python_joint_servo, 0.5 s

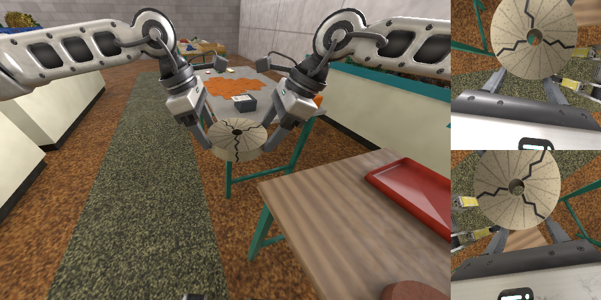R joints 109 40 -94 103 -67 75 -27, 433 -76 220, 4 35 -94, 100 -1 4, 75. L joints 105 38 -88 102 -70 78 -25, 433 67 221, 4 -34 -94, -100 0 -4, 74. Torso joints 377. Base. Head 3 41. Camera 125 6 438, 75 5 -66, 6 -100 0
right.servo_j([1.897, 0.694, -1.637, 1.801, -1.173, 1.315, -0.470])
right.gripper.move(0.075)
left.servo_j([1.827, 0.661, -1.544, 1.788, -1.223, 1.370, -0.433])
left.gripper.move(0.074)
torso.move(0.377)
base.move(0.000, 0.000, 0.000)
head.move(0.061, 0.719)

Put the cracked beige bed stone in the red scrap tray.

right.servo_j([1.886, 0.687, -1.621, 1.809, -1.160, 1.271, -0.470])
right.gripper.move(0.074)
left.servo_j([1.817, 0.646, -1.532, 1.792, -1.219, 1.320, -0.419])
base.move(0.018, -0.002, -0.141)
head.move(0.061, 0.718)
